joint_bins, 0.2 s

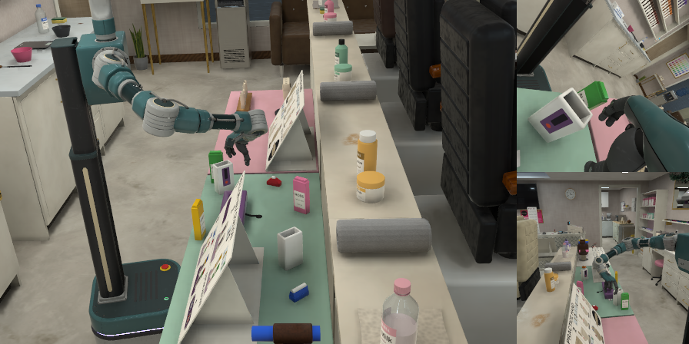R joints 68 64 -85 84 129 -78 -119, 463 -250 918, 11 24 -96, -56 81 14, 63, tips 15 9 125, 24 87 126, 6 86 125, -10 40 66, -21 39 60. Torso joints 749. Base. Camera 275 -2109 1812, 12 88 -45, 99 -16 -5

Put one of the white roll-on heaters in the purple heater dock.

136 144 123 148 132 136 140 170 128 126 128 128 127 128 128 129 128 128 128 128 128 128 128 128 128 128 128
